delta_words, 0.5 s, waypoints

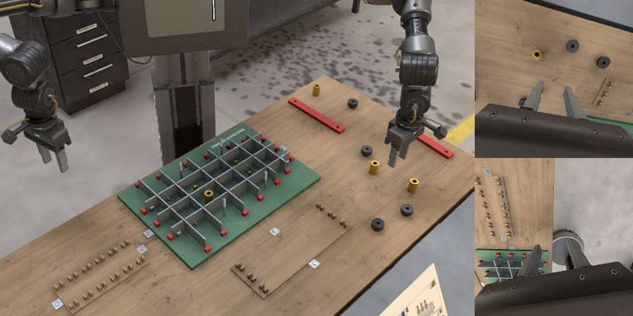R -450 919 979, 0 100 0, -84 0 55, 50. L 444 992 1078, 0 100 0, -74 0 -67, 40. Base. Camera 1124, 0 68 74, 100 -1 0

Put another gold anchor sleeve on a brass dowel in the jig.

R down 1 L right 67 down 23 away 7 tipaway 0 B500500500
